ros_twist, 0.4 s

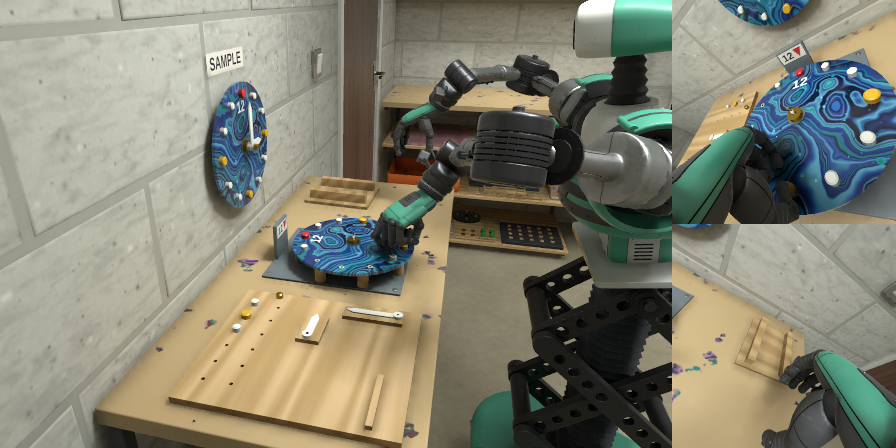R 467 -215 156, -1 0 -100, 96 -27 -1, 60, tips 15 9 124, 21 84 126, 4 85 125, -12 85 121, -28 87 109. L 455 123 42, 1 -1 -100, -86 -51 0, 9, tips 17 -31 100, 17 -67 108, 6 -44 74, -10 -40 66, -21 -39 59. Base. Camera 349 1050 528, 23 -88 -42, -97 -25 0

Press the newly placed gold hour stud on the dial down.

right_twist: {linear: {x: 0.000, y: 0.000, z: 0.000}, angular: {x: 0.00, y: 0.00, z: 0.00}}
right_gripper: {position: 0.060}
right_thumb: {thumb_x: 0.000, thumb_y: 0.000, thumb_z: 0.000}
right_index: {index_x: 0.000, index_y: 0.000, index_z: 0.000}
right_middle: {middle_x: 0.000, middle_y: 0.000, middle_z: 0.000}
right_ring: {ring_x: 0.000, ring_y: 0.000, ring_z: 0.000}
right_little: {little_x: 0.000, little_y: 0.000, little_z: 0.000}
left_twist: {linear: {x: 0.043, y: 0.055, z: 0.078}, angular: {x: 0.00, y: 0.00, z: 0.00}}
left_gripper: {position: 0.005}
left_thumb: {thumb_x: 0.001, thumb_y: -0.023, thumb_z: -0.010}
left_index: {index_x: 0.004, index_y: 0.017, index_z: -0.005}
left_middle: {middle_x: -0.001, middle_y: 0.001, middle_z: -0.007}
left_ring: {ring_x: 0.000, ring_y: 0.000, ring_z: -0.008}
left_little: {little_x: 0.001, little_y: 0.000, little_z: -0.006}
cmd_vel: {linear: {x: 0.000, y: 0.000}, angular: {z: 0.000}}
